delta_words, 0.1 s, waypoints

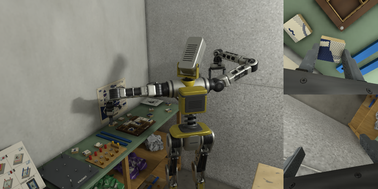R 611 550 1814, 0 100 0, -99 0 -11, 110. L -307 853 1669, -1 100 0, 4 0 -100, 45. Base. Camera 920, -2 35 94, 100 6 0

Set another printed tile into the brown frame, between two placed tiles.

R right 0 L right 50 near 5 ccw 36 close 10
